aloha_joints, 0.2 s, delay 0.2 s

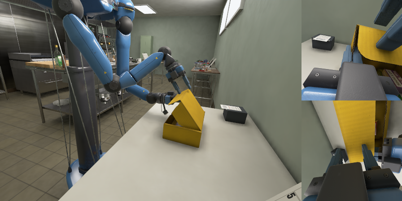R joints -40 22 105 -22 -98 121, 549 70 208, 58 0 -82, -82 0 -58, 52. L joints -21 -10 93 -123 -27 124, 566 118 140, 99 3 13, 2 -100 2, 6. Torso joints 687. Base. Camera 668 -729 400, -34 88 -32, 92 38 5
[-0.371, -0.172, 1.617, -2.140, -0.474, 2.162, 0.07, -0.699, 0.382, 1.836, -0.386, -1.712, 2.117, 0.55, 0.687, 0.000, 0.000, 0.000]

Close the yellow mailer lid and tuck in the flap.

[-0.368, -0.170, 1.626, -2.107, -0.459, 2.130, 0.28, -0.706, 0.385, 1.861, -0.389, -1.745, 2.112, 0.56, 0.687, 0.000, 0.000, 0.000]
